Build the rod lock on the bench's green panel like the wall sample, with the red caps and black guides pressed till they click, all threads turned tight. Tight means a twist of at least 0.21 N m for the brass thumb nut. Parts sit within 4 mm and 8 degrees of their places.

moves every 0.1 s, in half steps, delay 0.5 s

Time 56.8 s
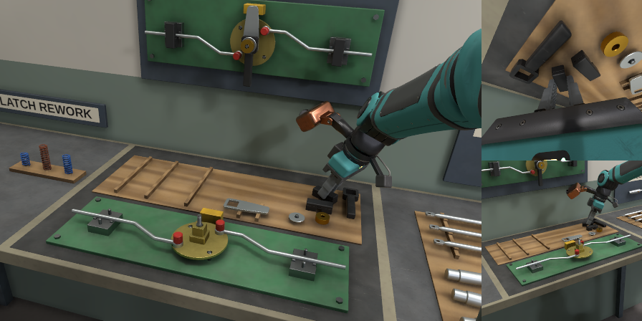C527 R553617442471591529428500430021

R451480368500572500500
R454490372500572500500
R454494372500568500500
R456500372500564502500
R454506372498560502500
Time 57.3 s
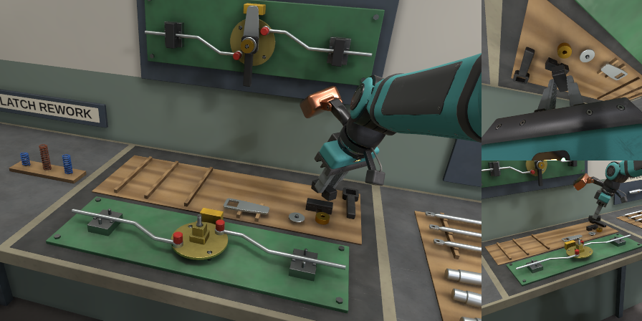C527 R546604424482591537410500455021

R460518386498550502500
R470528415498534500500
R482530451498520500500
R489522479
hold
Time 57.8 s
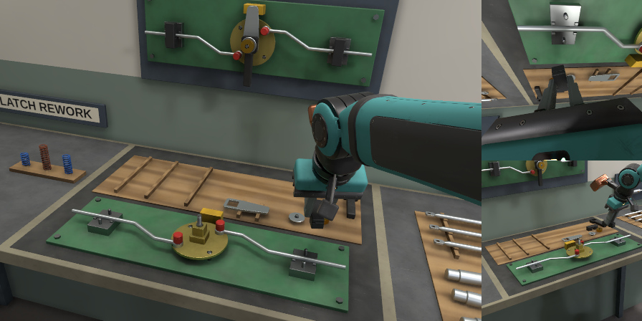C527 R536603396502591542400500505021

hold
R500498498
R500498498
hold
hold
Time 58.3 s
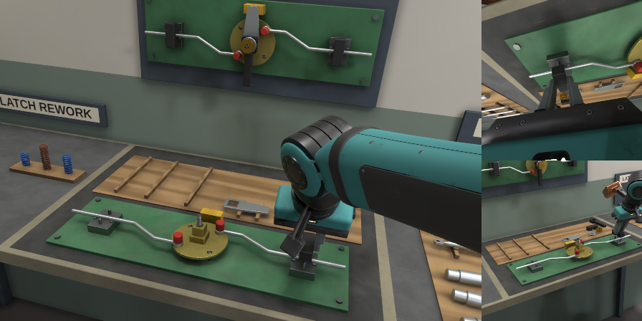C527 R531607382511591540403500526021

hold
hold
hold
hold
R498500500
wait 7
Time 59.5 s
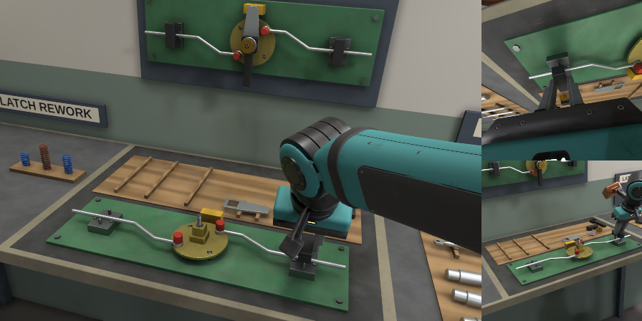C527 R531608382511591540403500526021

hold
R498502498
R498508498
R498512498
R500514500
R500512500
R500512500
R500512498
R500510498
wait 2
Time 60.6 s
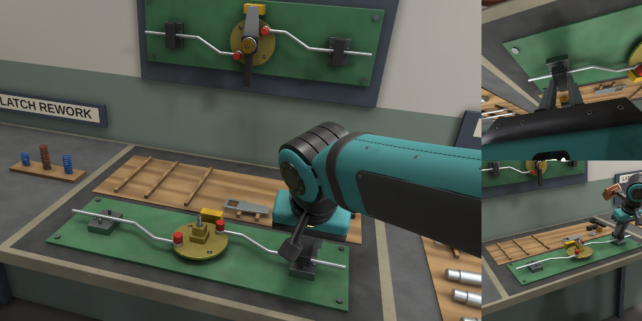C527 R531610382511591540403500526021

hold
R498506500
R498510500
R500514500
R500518500
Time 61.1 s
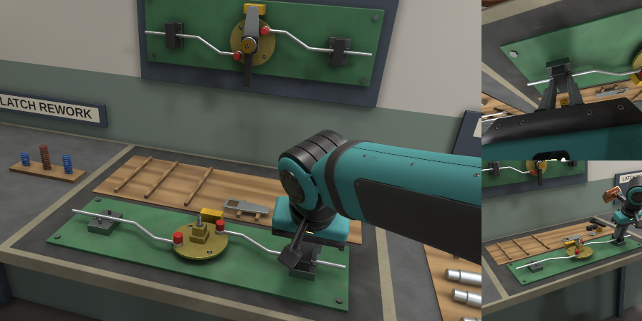C527 R531612382511591540403500526021

R500520500
R500522500
R500524500
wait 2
R498510500
R498502498496500500511
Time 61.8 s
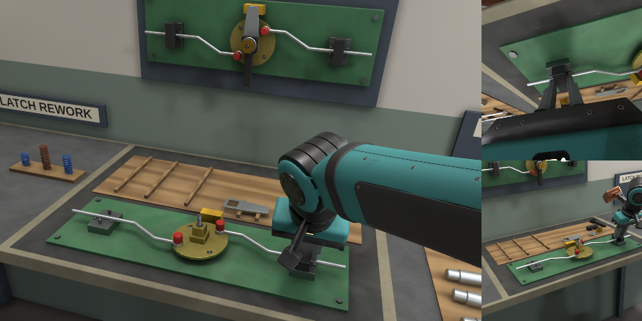C527 R531612382511591541403500526021

R498498498
hold
R500494500500500500500
hold
hold
R500498498
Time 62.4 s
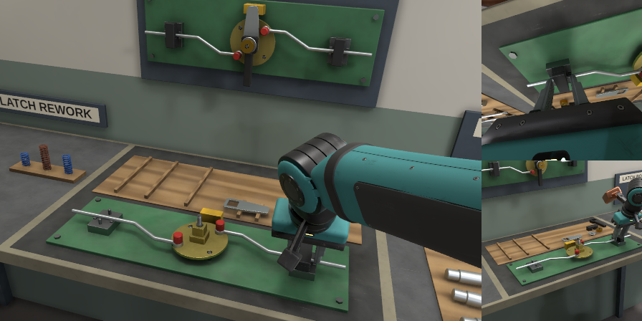C527 R531613382511591540403500526032

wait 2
R500480500
R502460508
R514448537
R526452573498500500540
R535470604496500500500
R540482620496500500500
R542494624496500502500
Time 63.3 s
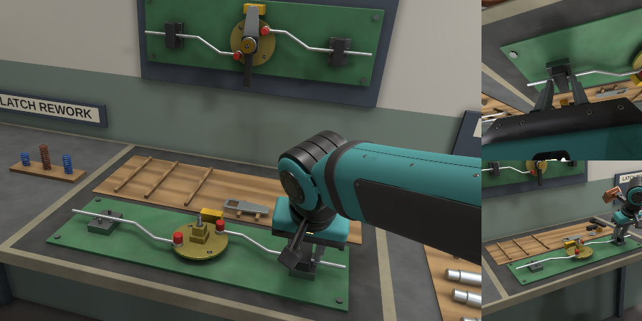C527 R531612382511591540403500526032

R544502624496500502500
R544512622496500500500
R542520618
R533528594498500500500
R523530567
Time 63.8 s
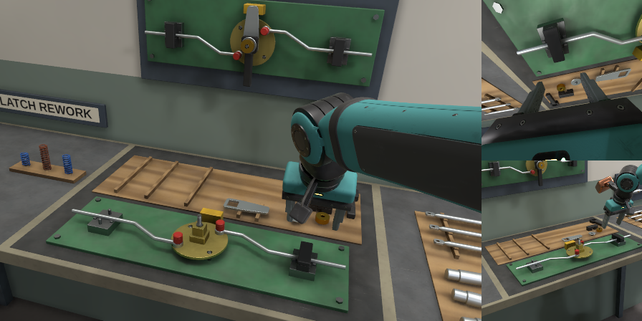C527 R536604397510592538403500525072

R512522533
hold
hold
hold
hold
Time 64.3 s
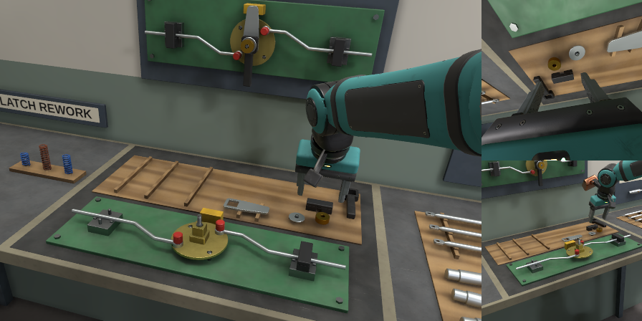C527 R545607423509593535403500525072

R502518506
R505536514
R507554520
R507552518
R504534510
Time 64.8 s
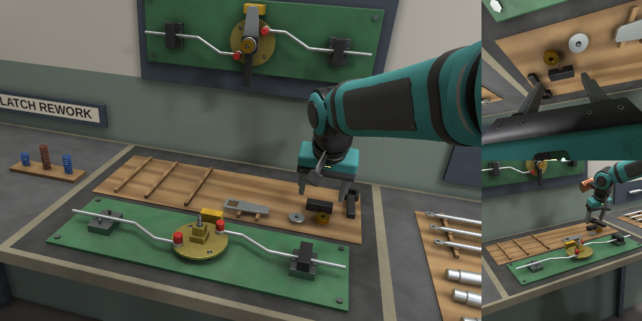C527 R546610427509593535403500525072

R502514504
R500502500
hold
R500498498500500500460
R500498498500500500460
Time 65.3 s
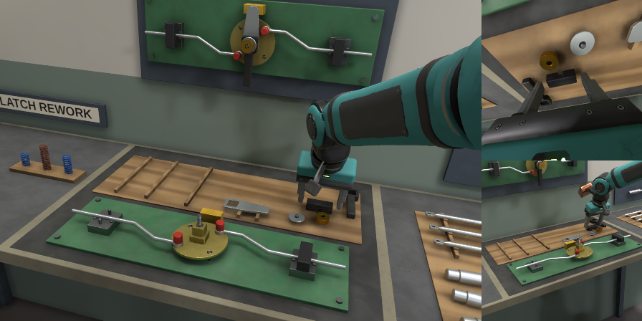C527 R547618430509593534403500525072

R500498498500500500460
R500498498500500500490
R500498498500500500490
R500498498500500500490
hold
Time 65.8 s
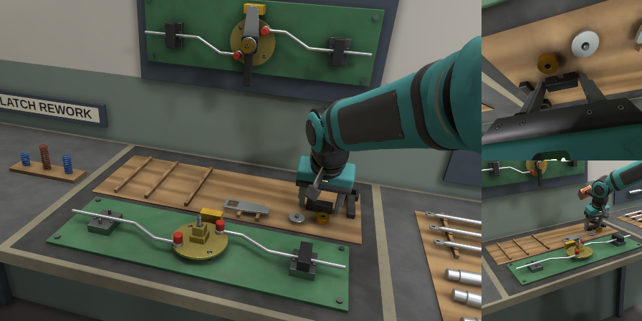C527 R548620431509593535403500525057

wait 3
R498478498
R492458496500496500500
R463442490500488500500
R431440483502478500500
R401450477500468500500
R385460476500462500500
R383472476500458502500
R387478476500456502500
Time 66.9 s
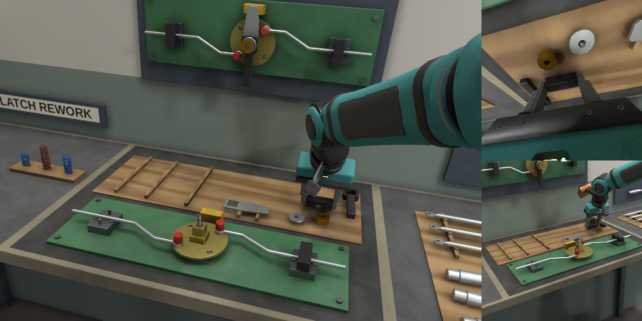C527 R547616431508594534403500524057

R393482475500454502500
R397486475500454502500
R401490477500454502500
R403490479500456502500
R407490479500456502500
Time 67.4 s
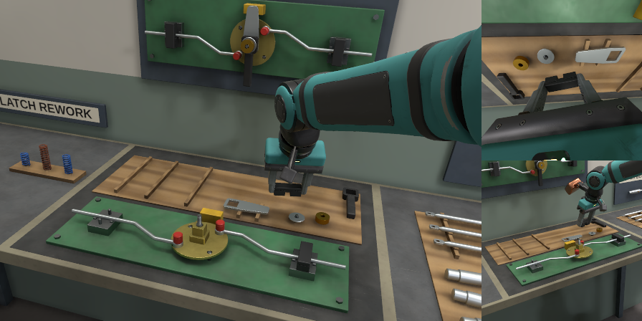C527 R525607426501593536400501500057

R407492481500454502500
R409494481500454502500
R407496481498454502500
R409496479498456502500
R407496479498456502500
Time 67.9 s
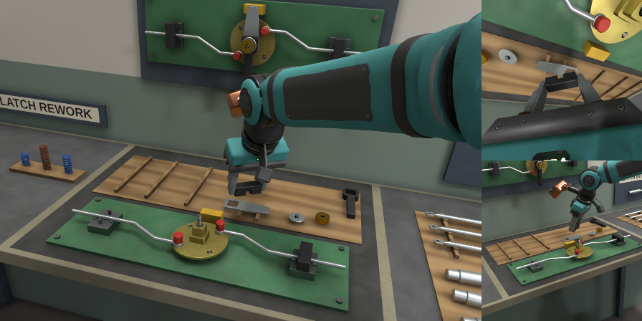C527 R504605422489593534406501467057

R405496479500456502500
R403498479500454502500
R401500477500454502500
R397500475500454502500
R391504475500456500500
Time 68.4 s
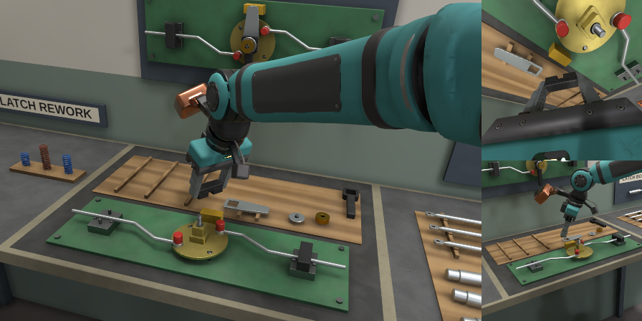C527 R484604417478594528422500437057

R383504476500456500500
R379510474498460500500
R383516474498462502500
R407524479498472502500
R435528485500482502500
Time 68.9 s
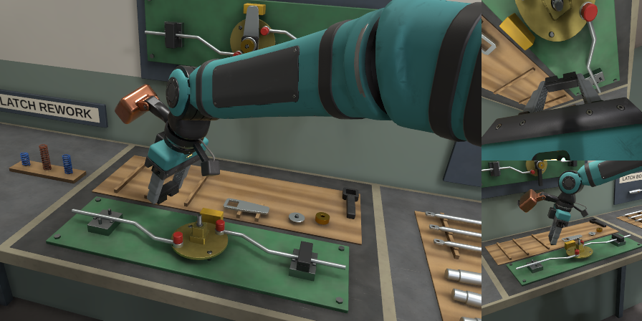C527 R463604413470593519447500415057

R468520492500492502500
R488512495500496502500
hold
hold
hold
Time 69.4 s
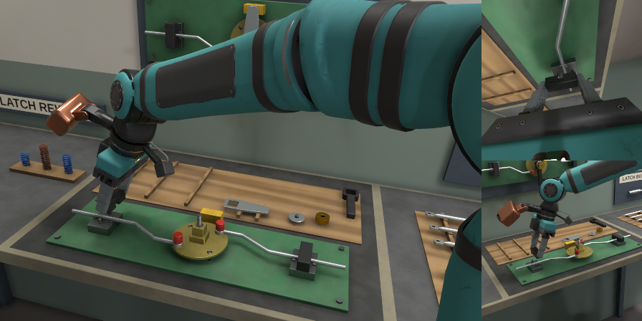C527 R439607408467594510472500404057

hold
hold
R502496498
R502494498
hold
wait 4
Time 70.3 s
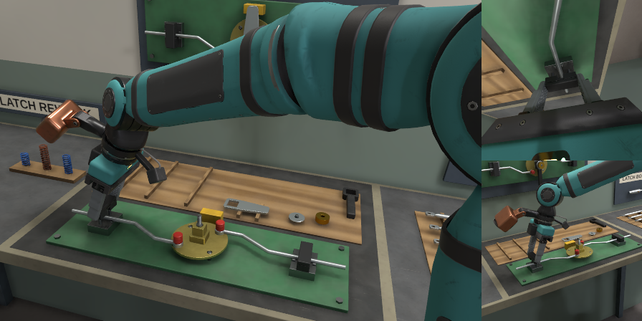C527 R436610407466593509474500403057

hold
R502498496
hold
R502502496
R502506498
R502510498
R502510500
R500510498
R500510498
R502514498
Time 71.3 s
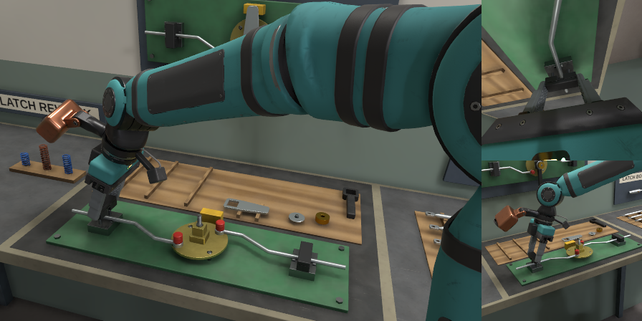C527 R437610407466593509474500403057

R502510498
R502506498
hold
hold
R502504498
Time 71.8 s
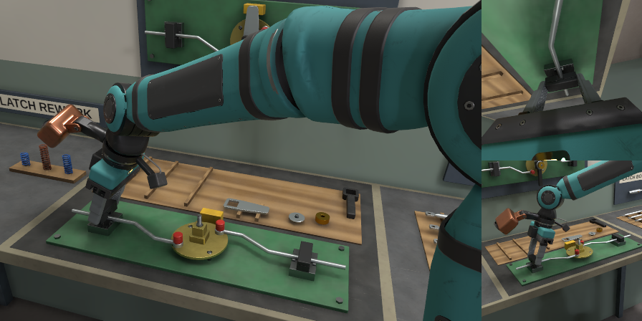C527 R436613407465593509474500403057

R502508498
R502512498
R502516498
R502520498
R502522498
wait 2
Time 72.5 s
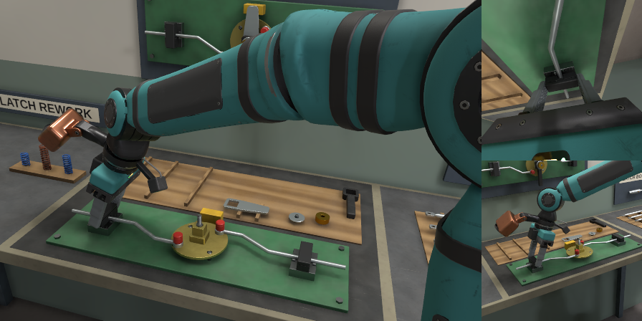C527 R436614407465593509474500403057

hold
R502510498
R502500498500500496510
R502498498
R502496498500500498500
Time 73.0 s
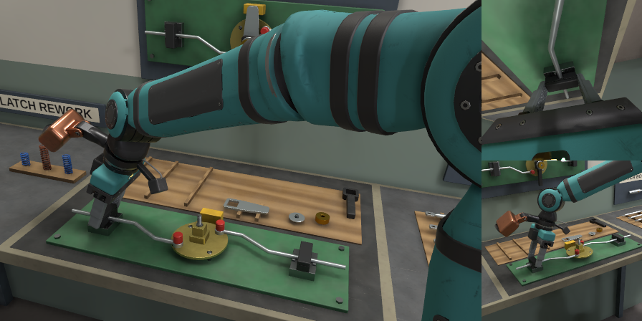C527 R436614407464593509474500403057

hold
hold
hold
hold
R502478498
R508460500
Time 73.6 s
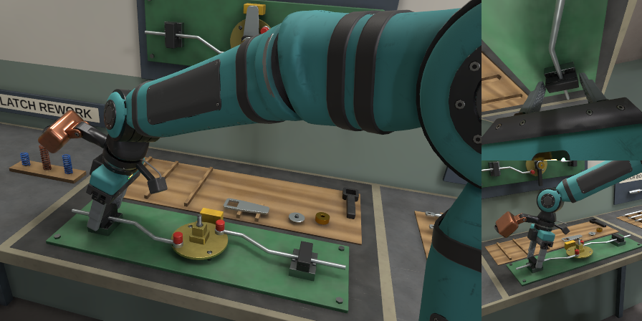C527 R436615407466594509474500403067

R534444508500500496500
R565442519498500492484
R596452529495500486500
R612466534495500482500
R620478536495500480500
R622486536495500478500
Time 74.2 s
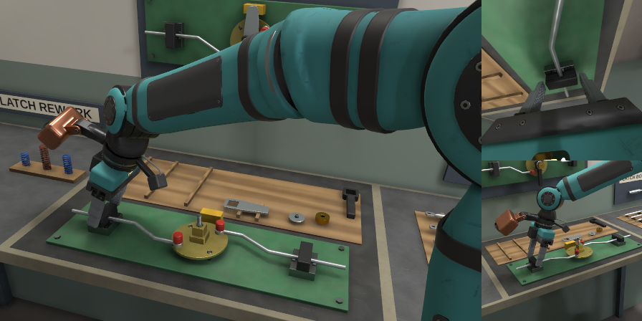C527 R437612407466593509474500403067

R624492538495500476500
R624496538495500476500
R624502538495500476500
R624506538495500478500
R622514538495500478500
